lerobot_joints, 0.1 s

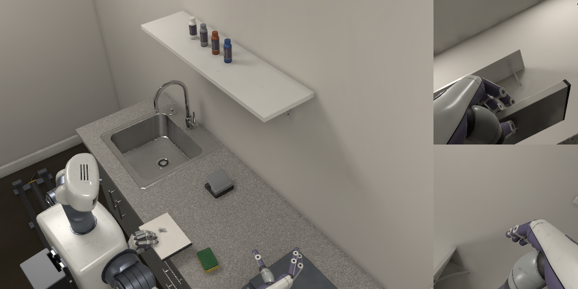R joints -6 44 65 124 -89 62 -101, 405 -466 541, 65 75 11, 75 -66 -2, 96, tips 15 -12 123, 21 106 124, 4 106 125, -13 107 122, -28 104 102. L joints 0 42 -77 88 -129 -88 145, 325 129 57, 92 -39 -6, -5 4 -100, 6, tips 17 -34 124, 29 -55 125, 4 -55 125, -12 -55 121, -27 -54 109. Torso joints 871. Base. Camera -139 -885 1572, 47 57 -67, 74 -67 -4
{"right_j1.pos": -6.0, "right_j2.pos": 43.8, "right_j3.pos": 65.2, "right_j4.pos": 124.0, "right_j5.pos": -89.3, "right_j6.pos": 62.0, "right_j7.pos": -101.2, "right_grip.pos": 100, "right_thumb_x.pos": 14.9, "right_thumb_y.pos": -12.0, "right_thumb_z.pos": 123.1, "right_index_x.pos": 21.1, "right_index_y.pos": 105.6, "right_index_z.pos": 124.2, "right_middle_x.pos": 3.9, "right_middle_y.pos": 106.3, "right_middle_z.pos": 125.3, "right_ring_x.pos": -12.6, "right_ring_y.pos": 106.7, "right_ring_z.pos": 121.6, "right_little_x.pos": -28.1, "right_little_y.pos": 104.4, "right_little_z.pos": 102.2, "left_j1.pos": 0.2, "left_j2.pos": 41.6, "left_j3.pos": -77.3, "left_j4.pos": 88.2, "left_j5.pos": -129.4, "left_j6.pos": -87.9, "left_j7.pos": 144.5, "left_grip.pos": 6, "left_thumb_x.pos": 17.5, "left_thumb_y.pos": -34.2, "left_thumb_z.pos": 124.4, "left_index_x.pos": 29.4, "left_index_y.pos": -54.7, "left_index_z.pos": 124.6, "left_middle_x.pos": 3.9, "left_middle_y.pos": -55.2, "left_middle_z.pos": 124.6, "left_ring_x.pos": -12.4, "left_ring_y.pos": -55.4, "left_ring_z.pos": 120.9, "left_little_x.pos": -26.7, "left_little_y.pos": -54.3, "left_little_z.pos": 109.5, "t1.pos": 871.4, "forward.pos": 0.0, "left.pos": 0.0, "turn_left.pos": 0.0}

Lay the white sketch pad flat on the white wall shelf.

{"right_j1.pos": -6.0, "right_j2.pos": 43.7, "right_j3.pos": 65.2, "right_j4.pos": 123.9, "right_j5.pos": -89.3, "right_j6.pos": 62.0, "right_j7.pos": -101.4, "right_grip.pos": 100, "right_thumb_x.pos": 14.9, "right_thumb_y.pos": -12.0, "right_thumb_z.pos": 123.1, "right_index_x.pos": 21.1, "right_index_y.pos": 105.6, "right_index_z.pos": 124.3, "right_middle_x.pos": 3.9, "right_middle_y.pos": 106.3, "right_middle_z.pos": 125.3, "right_ring_x.pos": -12.6, "right_ring_y.pos": 106.7, "right_ring_z.pos": 121.6, "right_little_x.pos": -28.1, "right_little_y.pos": 104.3, "right_little_z.pos": 102.2, "left_j1.pos": -0.1, "left_j2.pos": 44.5, "left_j3.pos": -75.5, "left_j4.pos": 98.3, "left_j5.pos": -128.4, "left_j6.pos": -84.4, "left_j7.pos": 136.7, "left_grip.pos": 0, "left_thumb_x.pos": 19.5, "left_thumb_y.pos": -71.2, "left_thumb_z.pos": 105.4, "left_index_x.pos": 19.4, "left_index_y.pos": -35.7, "left_index_z.pos": 114.7, "left_middle_x.pos": 5.0, "left_middle_y.pos": -47.0, "left_middle_z.pos": 120.3, "left_ring_x.pos": -12.3, "left_ring_y.pos": -52.2, "left_ring_z.pos": 119.3, "left_little_x.pos": -25.7, "left_little_y.pos": -51.3, "left_little_z.pos": 108.5, "t1.pos": 871.6, "forward.pos": 0.0, "left.pos": 0.1, "turn_left.pos": 0.0}
